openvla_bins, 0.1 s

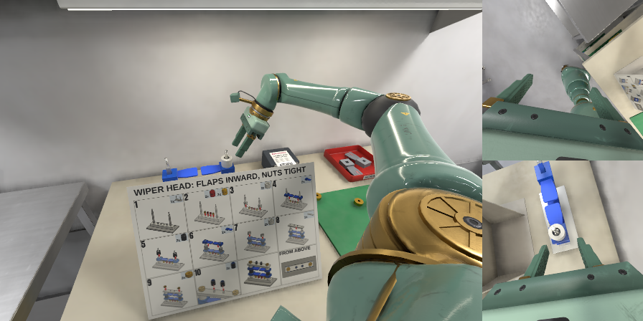R -10 -41 682, -49 76 42, -20 -57 80, 56. L -484 174 41, 0 81 58, 66 -44 61, 110. Base. Head -49 35. Camera 567, 0 -81 -58

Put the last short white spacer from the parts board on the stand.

148 126 135 128 134 132 129 128 128 128 128 128 128 255 128 128 128 128 128
